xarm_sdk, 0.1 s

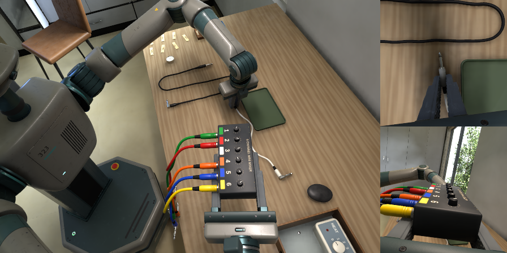R 696 39 1078, -34 94 0, 94 34 3, 70. L 567 435 775, -17 19 -97, 72 69 0, 12. Camera 777 -232 1601, -33 50 -80, 91 38 -14
right.set_servo_cartesian([695.6, 38.9, 1077.8, 84.2, -88.2, -154.1])
right.set_gripper_position(465)
left.set_servo_cartesian([567.1, 435.0, 774.7, 179.8, -14.7, 133.7])
left.set_gripper_position(76)

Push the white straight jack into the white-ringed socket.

right.set_servo_cartesian([695.5, 39.3, 1078.9, 74.3, -88.7, -144.1])
right.set_gripper_position(398)
left.set_servo_cartesian([576.6, 425.4, 798.6, 179.7, -14.7, 133.8])
left.set_gripper_position(1)
